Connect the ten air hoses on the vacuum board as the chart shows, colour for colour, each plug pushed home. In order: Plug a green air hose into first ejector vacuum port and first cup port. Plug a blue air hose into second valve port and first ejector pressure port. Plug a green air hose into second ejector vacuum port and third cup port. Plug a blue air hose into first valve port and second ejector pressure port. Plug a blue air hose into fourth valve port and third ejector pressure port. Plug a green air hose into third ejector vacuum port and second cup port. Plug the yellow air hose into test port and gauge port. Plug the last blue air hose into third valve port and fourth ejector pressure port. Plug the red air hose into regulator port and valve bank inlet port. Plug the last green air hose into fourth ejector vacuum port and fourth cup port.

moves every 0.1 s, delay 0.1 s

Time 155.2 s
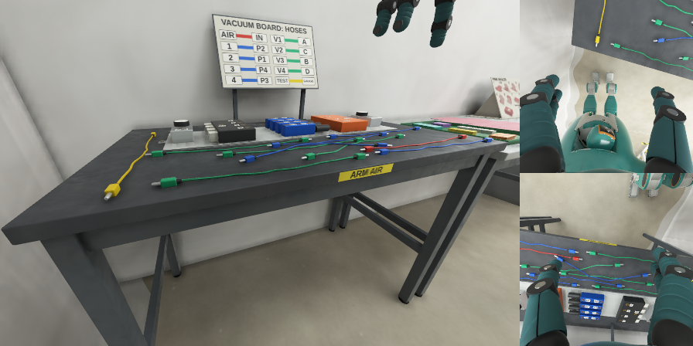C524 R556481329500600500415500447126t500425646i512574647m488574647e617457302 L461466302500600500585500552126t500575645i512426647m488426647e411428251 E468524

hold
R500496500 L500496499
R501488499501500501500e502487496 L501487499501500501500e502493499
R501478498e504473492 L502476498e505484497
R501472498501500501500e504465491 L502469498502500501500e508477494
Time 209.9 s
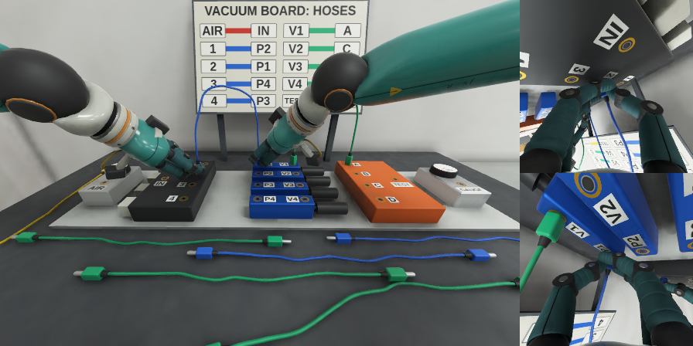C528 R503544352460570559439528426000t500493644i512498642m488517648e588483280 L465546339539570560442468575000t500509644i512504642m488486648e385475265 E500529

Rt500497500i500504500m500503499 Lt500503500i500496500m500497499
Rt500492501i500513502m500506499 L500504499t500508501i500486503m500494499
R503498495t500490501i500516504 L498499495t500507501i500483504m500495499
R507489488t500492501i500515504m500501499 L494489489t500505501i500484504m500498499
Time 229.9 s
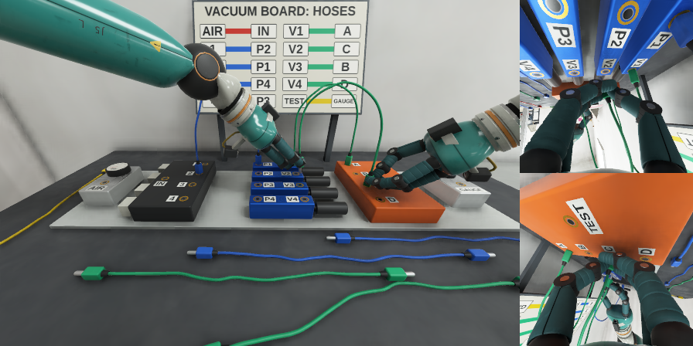C528 R558545328444571544469531410000t500496643i512497642m488517647e628468248 L519542338568570524486481597000t500509645i512506640m488489646e421475285 E500529

L500503500t500489495
L500506500
L500507500
Rt500525483m500468484 L500507500
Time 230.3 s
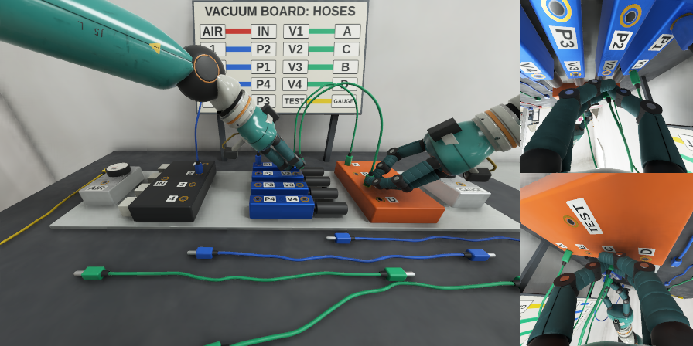C528 R558545328444571544469531410000t500496643i512497642m488517647e628468248 L519543338568570524486481597000t500510645i512504641m488489646e421476285 E500529

Lt500487494i500501500
L500505499t500483491i500503498m500521489
Lt500480489i500505497m500524488
Lt500477487i500507495m500526486
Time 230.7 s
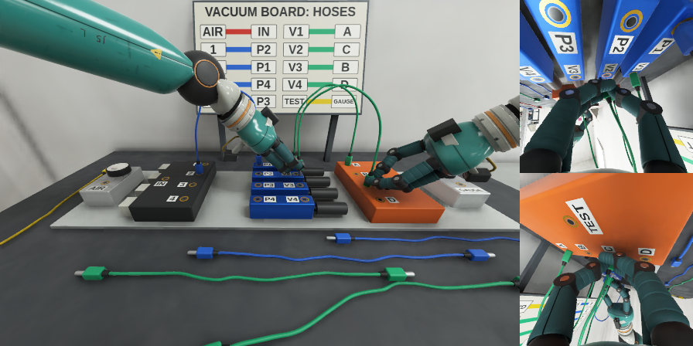C528 R559545328444571544469531410000t500496643i512497642m488516647e628468248 L519544338568569524486481597000t500510645i512505641m488489646e421476285 E500529

Rt500523485i500489493m500470485 Lt500473484i500510494m500529484
Rt500518489i500493496m500474488 L501499500t500472483i500511493m500530483
Rt500512494i500497499m500479492 L500495500
Rt500514492i500496498m500478490 L499494503
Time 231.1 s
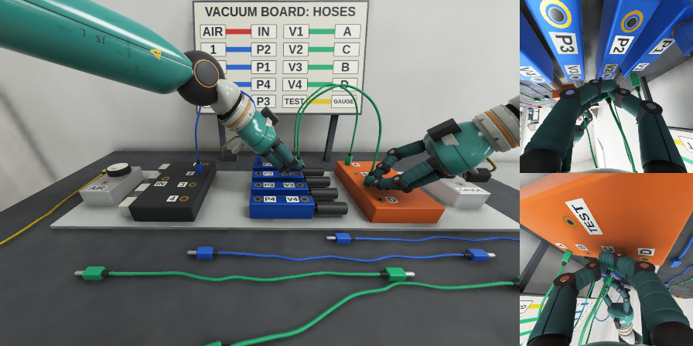C528 R558545328444571543469531410000t500496643i512498642m488516647e628468248 L519543338568569524486481597000t500509645i512506640m488489646e421476285 E500529

Rt500518489i500493496m500475489 L497496505t500477487i500506496m500527485
Rt500521486i500490494m500473487 L498500504t500483492i500502499m500523488
Rt500524484i500488493m500471486 Lt500489495i500498501m500519491
Rt500526482i500486492m500468484 L501502501t500490496m500518492
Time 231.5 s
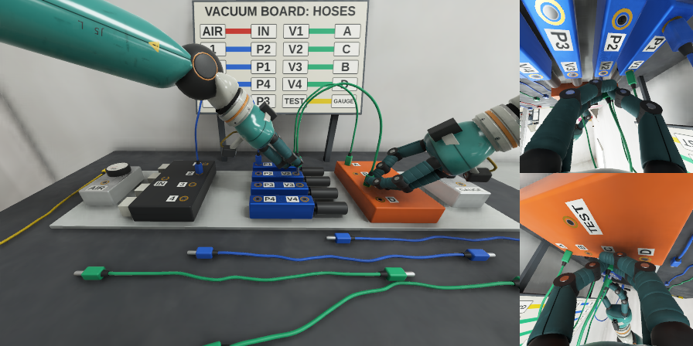C528 R559545328444571543469531410000t500496643i512498642m488516647e628468248 L518542339568570523486481597000t500510645i512505641m488489646e421476285 E500529

L500505500t500489495
L500507500
L500507500
Lt500487494i500501500m500519491
